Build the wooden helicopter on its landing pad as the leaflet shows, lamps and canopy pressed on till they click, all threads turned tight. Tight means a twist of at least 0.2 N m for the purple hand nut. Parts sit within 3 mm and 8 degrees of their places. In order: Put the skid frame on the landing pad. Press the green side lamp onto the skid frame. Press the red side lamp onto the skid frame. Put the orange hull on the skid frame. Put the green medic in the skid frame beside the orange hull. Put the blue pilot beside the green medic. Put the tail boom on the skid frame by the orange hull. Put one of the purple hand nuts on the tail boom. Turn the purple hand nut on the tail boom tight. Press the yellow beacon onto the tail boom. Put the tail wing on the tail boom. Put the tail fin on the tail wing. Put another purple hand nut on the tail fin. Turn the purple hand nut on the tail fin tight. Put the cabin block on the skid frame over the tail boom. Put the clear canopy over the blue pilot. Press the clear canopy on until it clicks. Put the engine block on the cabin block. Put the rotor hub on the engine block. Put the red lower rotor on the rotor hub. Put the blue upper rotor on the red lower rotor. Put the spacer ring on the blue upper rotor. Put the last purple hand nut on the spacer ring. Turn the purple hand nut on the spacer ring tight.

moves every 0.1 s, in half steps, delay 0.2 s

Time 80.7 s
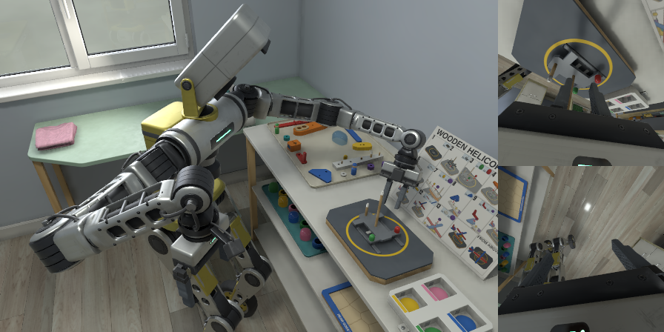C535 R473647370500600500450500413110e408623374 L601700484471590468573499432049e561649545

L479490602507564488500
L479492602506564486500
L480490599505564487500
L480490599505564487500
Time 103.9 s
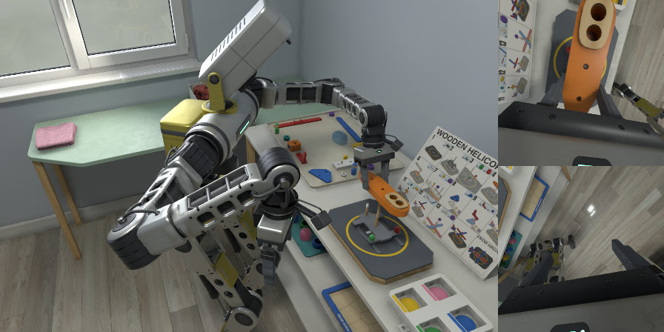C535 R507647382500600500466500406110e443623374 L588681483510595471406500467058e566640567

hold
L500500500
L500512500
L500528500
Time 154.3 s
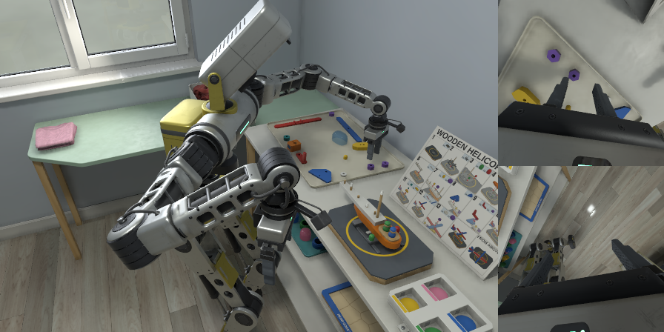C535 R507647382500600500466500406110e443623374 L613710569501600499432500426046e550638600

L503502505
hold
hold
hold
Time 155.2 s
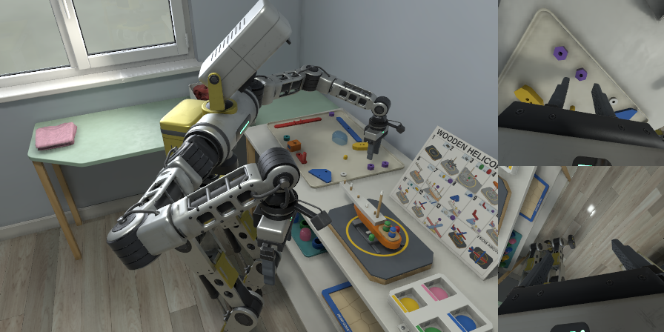C535 R507647382500600500466500406110e443623374 L614714572500600500433500425043e551639599

L500540500
L500528500
L499522498
hold
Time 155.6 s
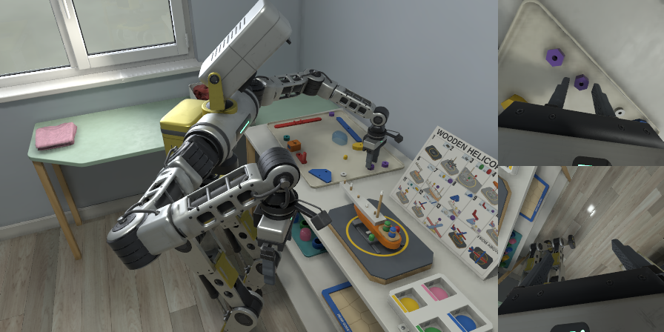C535 R507647382500600500466500406110e442623374 L614724572500600500433500426043e552642597

L500502500
hold
L500500500499500498460
L500500500499500498460
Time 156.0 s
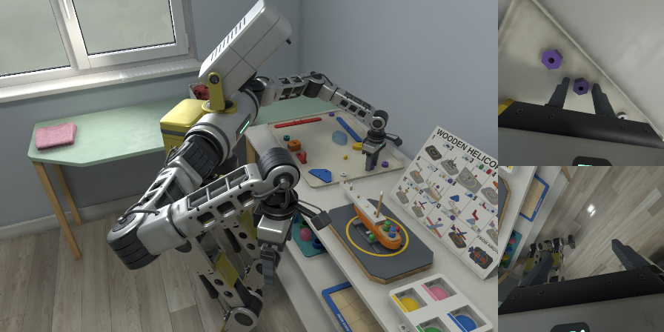C535 R507647382500600500466500406110e442623374 L614727572500600500433500426043e553644596

L500500500500500500475
hold
hold
hold
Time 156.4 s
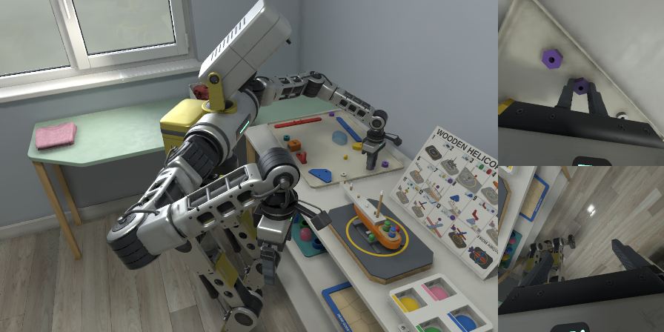C535 R507647382500600500466500406110e442623374 L614727572500600500433500426025e552643596

L495488485500498500500
L490476467500496500500
L484458445500492500500
L476446429500488500500
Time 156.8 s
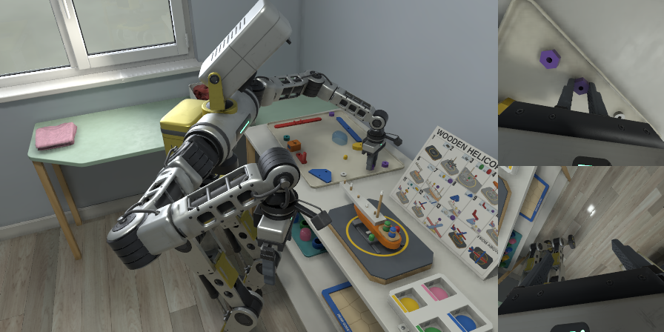C535 R507647382500600500466500406110e442623374 L614725570500600500434500425025e552643596

L472438416500488500500
L470436412501488502500
L472436411501488502500e520474477
L472436411500486500500
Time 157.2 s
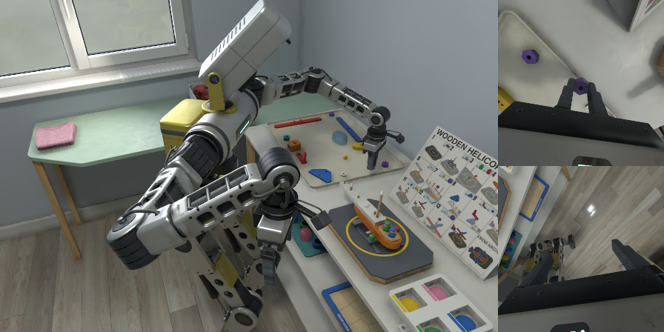C535 R507647382500600500466500406110e442623374 L608713554501600500440500420025e553639597

L470440408500486500500
L468446404498488501500
L466460401499488503500
L466474396500486500500e532488439
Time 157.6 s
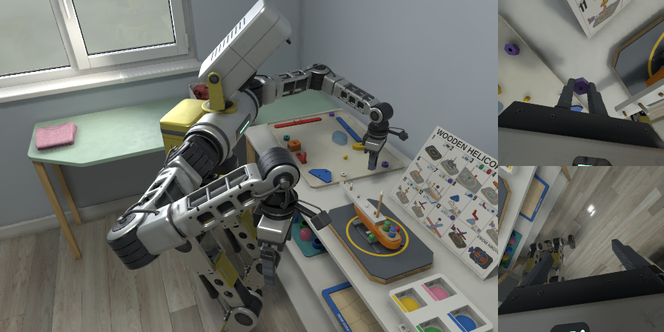C535 R507647382500600500466500406110e442623374 L602700535501600500448501415025e557635591

L465488393500486500500e531490431
L465496393500488500500
L465500393498488501500
L466502396498488501500
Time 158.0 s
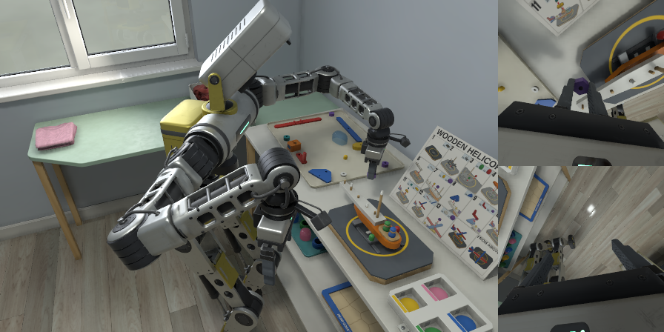C535 R507647382500600500466500406110e443623374 L595695513500600500456501410025e563632579

L473504409500490500500
L477508427500492500500
L484516454e504502462
L492522479
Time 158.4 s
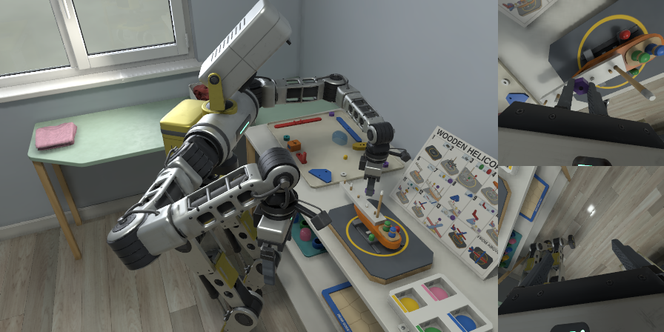C535 R507647382500600500466500406110e443623374 L588696492500600501464501407025e568634562

L499516494
hold
hold
hold
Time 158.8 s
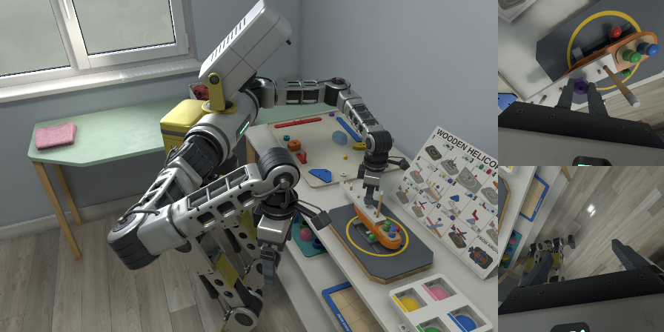C535 R507647382500600500466500406110e443623374 L587699487500600500465500406025e568635556

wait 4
L500502500
L500506500
L500510500
L500512500
L498512501
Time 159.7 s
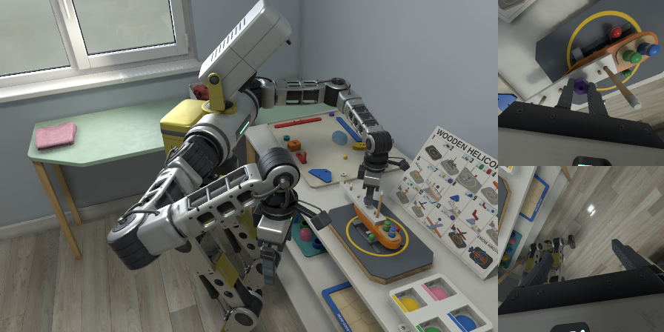C535 R507647382500600500466500406110e443623374 L587700487500600500465500406025e568635556

L498512501
L500510500
hold
L500504500
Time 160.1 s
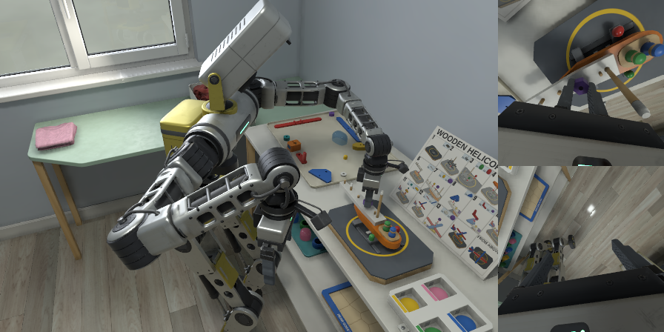C535 R507647382500600500466500406110e443623374 L587703488500600500465500406025e568636556

L500504500
hold
hold
L500500500500540500500
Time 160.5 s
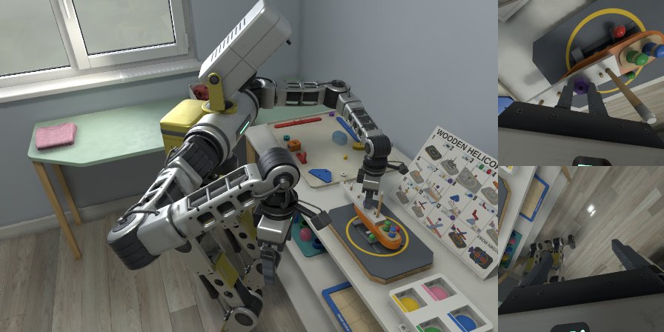C535 R507647382500600500466500406110e443623374 L587703487500600500465500406025e568637556

L500500500501582502500
L500500500501600502500e500494500
L500500500500602500500
L501500502502602499500
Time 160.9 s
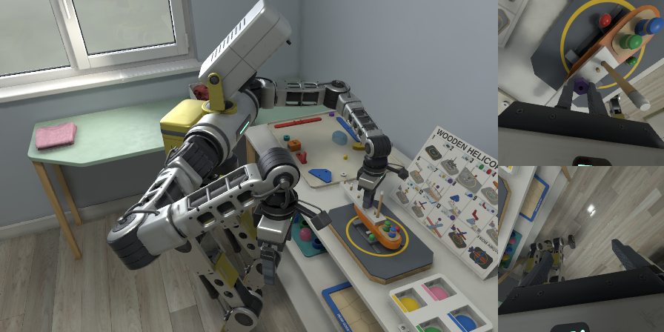C535 R507647382500600500466500406110e443623374 L587703487500600500433500426025e568637556

L501500502500600500500
L501500502501600502500e499496503
L501500502502602499500
L501500502502602499500
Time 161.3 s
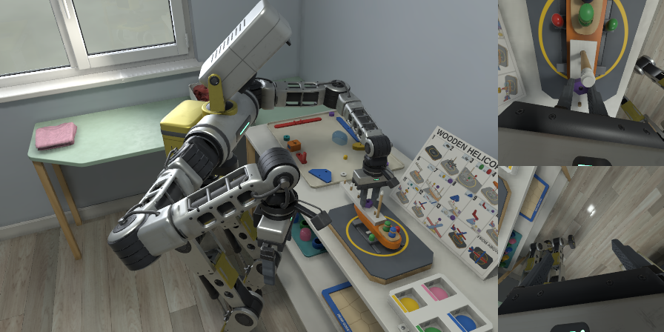C535 R507647382500600500466500406110e443623374 L587703487500600500400500491025e568637556

L501500502502594499500
L503500501500560500500e499494503
L503500501500516500513
L503500501502460499500
